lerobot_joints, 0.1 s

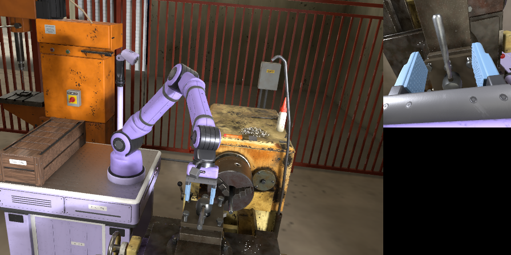R joints 19 36 -52 85 23 55 20, 630 -642 1241, -1 -31 -95, -100 2 0, 66. Camera 652 -1535 1810, -7 93 -35, 99 10 8
{"j1.pos": 19.2, "j2.pos": 36.2, "j3.pos": -51.6, "j4.pos": 85.3, "j5.pos": 22.8, "j6.pos": 55.5, "j7.pos": 19.8, "grip.pos": 70}

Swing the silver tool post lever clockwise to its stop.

{"j1.pos": 16.0, "j2.pos": 33.2, "j3.pos": -54.2, "j4.pos": 86.5, "j5.pos": 21.3, "j6.pos": 59.6, "j7.pos": 20.3, "grip.pos": 69}
